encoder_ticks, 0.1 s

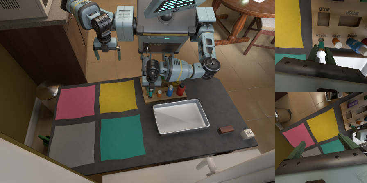R joints 22 120 37 125 -53 90 -132, 369 -320 312, 0 0 -100, 0 100 0, 110. L joints 116 2 -84 93 82 -96 92, 442 -75 104, 0 0 -100, -3 100 0, 25. Torso joints 295. Base. Camera 1035 -124 925, -58 -3 -81, -4 100 -1
2297,3417,2466,3465,1441,3069,541,110,3367,2067,1088,3102,2978,959,3090,25,295,0,0,2048

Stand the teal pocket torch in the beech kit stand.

2297,3418,2466,3465,1441,3069,542,110,3347,2064,1076,3105,2959,976,3096,23,295,0,0,2048
